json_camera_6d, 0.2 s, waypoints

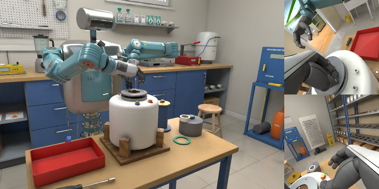R -38 -67 848, 18 35 92, 97 9 -23, 44, tips 15 17 124, 21 76 126, 4 77 126. L -65 -45 1046, -3 97 26, 1 -26 97, 0, tips 15 -40 124, 24 -54 126, 6 -54 125. Base. Camera 1243, 3 -97 -26
{"right": {"position": [-0.038, -0.067, 0.848], "rotation": [0.163, -0.931, 0.327, 0.970, 0.091, -0.225], "gripper": 0.044, "thumb": [0.015, 0.017, 0.124], "index": [0.021, 0.076, 0.126], "middle": [0.004, 0.077, 0.126]}, "left": {"position": [-0.065, -0.045, 1.046], "rotation": [-1.000, -0.029, 0.006, 0.013, -0.260, 0.966], "gripper": 0.000, "thumb": [0.015, -0.040, 0.124], "index": [0.024, -0.054, 0.126], "middle": [0.006, -0.054, 0.125]}, "base": [0.000, 0.000, 0.000]}

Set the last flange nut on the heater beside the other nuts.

{"right": {"position": [-0.038, -0.067, 0.848], "rotation": [0.164, -0.931, 0.326, 0.970, 0.092, -0.225], "gripper": 0.044, "thumb": [0.015, 0.017, 0.124], "index": [0.021, 0.076, 0.126], "middle": [0.004, 0.077, 0.126]}, "left": {"position": [-0.065, -0.052, 1.044], "rotation": [-1.000, -0.029, 0.006, 0.013, -0.260, 0.966], "gripper": 0.000, "thumb": [0.016, -0.047, 0.121], "index": [0.022, -0.049, 0.124], "middle": [0.006, -0.051, 0.123]}, "base": [0.000, 0.000, 0.000]}
